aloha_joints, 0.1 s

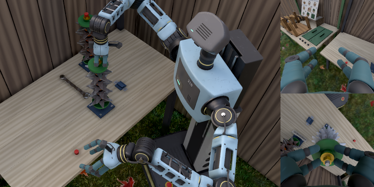R joints -43 122 63 108 117 -96 -23, 423 -254 356, 0 0 -100, 35 94 1, 28, tips 19 -22 109, 19 22 109, -19 22 109, -19 -22 109. L joints 69 63 -47 110 71 -57 109, 605 217 400, 78 -38 -50, -44 -90 0, 54, tips 19 35 131, 19 -35 131, -19 -35 131, -19 35 131. Torso joints 629. Base. Camera 656 730 1429, -25 -56 -79, -94 34 5
[1.198, 1.095, -0.828, 1.921, 1.234, -1.003, 1.899, 0.48, 0.019, 0.035, 0.131, 0.019, -0.035, 0.131, -0.019, -0.035, 0.131, -0.019, 0.035, 0.131, -0.748, 2.132, 1.103, 1.893, 2.037, -1.675, -0.403, 0.25, 0.019, -0.022, 0.109, 0.019, 0.022, 0.109, -0.019, 0.022, 0.109, -0.019, -0.022, 0.109, 0.629, 0.000, 0.000, 0.000]

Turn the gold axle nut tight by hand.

[1.198, 1.095, -0.828, 1.921, 1.234, -1.003, 1.899, 0.48, 0.019, 0.035, 0.131, 0.019, -0.035, 0.131, -0.019, -0.035, 0.131, -0.019, 0.035, 0.131, -0.789, 2.093, 1.153, 1.893, 2.003, -1.714, -1.048, 0.25, 0.019, -0.022, 0.109, 0.019, 0.022, 0.109, -0.019, 0.022, 0.108, -0.019, -0.022, 0.108, 0.629, 0.000, 0.000, 0.000]
